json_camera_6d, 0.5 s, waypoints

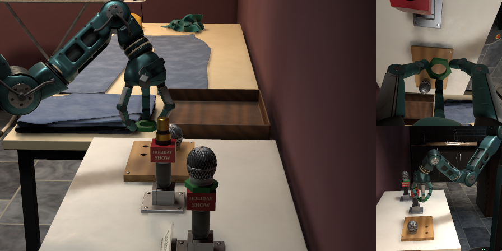R -95 -8 1416, 0 94 34, -89 -16 42, 49, tips 0 -34 152, 28 16 152, -28 16 152. Base. Camera 605, 1 -94 -33
{"arm": {"position": [-0.095, -0.008, 1.416], "rotation": [-0.452, 0.302, -0.839, -0.892, -0.155, 0.425], "gripper": 0.049, "thumb": [0.000, -0.034, 0.152], "index": [0.028, 0.016, 0.152], "middle": [-0.028, 0.016, 0.152]}, "base": [0.000, 0.000, 0.000]}

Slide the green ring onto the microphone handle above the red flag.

{"arm": {"position": [-0.060, -0.048, 1.299], "rotation": [-0.398, 0.305, -0.865, -0.917, -0.136, 0.374], "gripper": 0.035, "thumb": [0.000, -0.021, 0.148], "index": [0.013, 0.008, 0.146], "middle": [-0.013, 0.007, 0.146]}, "base": [0.000, 0.000, 0.000]}
